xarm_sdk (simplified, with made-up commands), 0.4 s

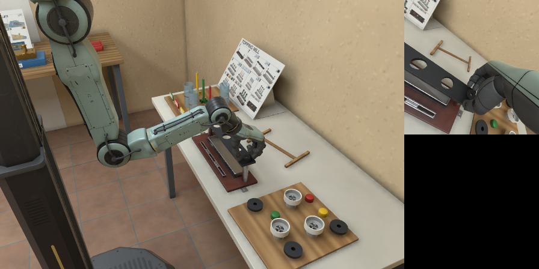R 568 -62 135, 0 0 -100, 100 -2 0, 38, tips 20 28 149, 31 85 150, 8 85 150, -13 48 80. Base. Camera 54 -868 898, 32 75 -58, 92 -40 -2
arm.set_servo_cartesian([568.4, -61.5, 135.0, -179.9, 0.0, 88.7])
arm.set_gripper_position(280)
arm.move_thumb(19.7, 27.7, 148.8)
arm.move_index(30.6, 84.9, 149.7)
arm.move_middle(8.3, 84.6, 150.0)
arm.move_ring(-13.5, 48.3, 79.7)
base.move(0.0, 0.0, 0.0)

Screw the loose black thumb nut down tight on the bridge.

arm.set_servo_cartesian([567.6, -66.5, 134.9, -179.9, 0.0, 88.7])
arm.set_gripper_position(265)
arm.move_thumb(19.7, 29.2, 148.2)
arm.move_index(30.6, 82.8, 149.7)
arm.move_middle(8.3, 82.9, 149.5)
arm.move_ring(-13.5, 48.3, 80.5)
